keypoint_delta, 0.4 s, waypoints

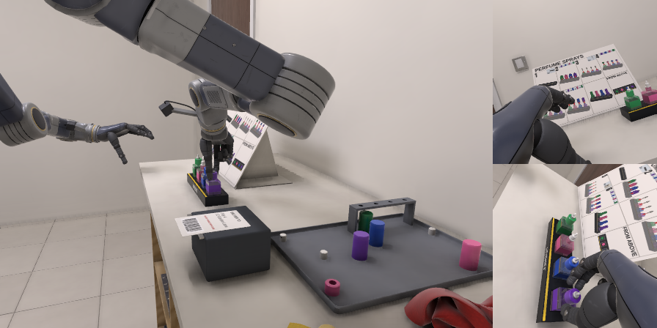R -88 230 843, 0 100 -1, 6 1 100, 27, tips 15 26 124, 24 68 125, 6 68 125, -10 41 66, -22 39 59. L -363 220 1110, 73 66 -15, -67 66 -33, 96, tips 15 12 123, 21 -106 124, 4 -106 125, -13 -107 122, -28 -104 102. Base. Camera 1149, 0 24 97, 100 -1 0

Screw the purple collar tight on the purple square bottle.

R503499500525501512475500491t500500500i500499500m500500500r500500500l501500500 L500500500499501500499501500 B500500500
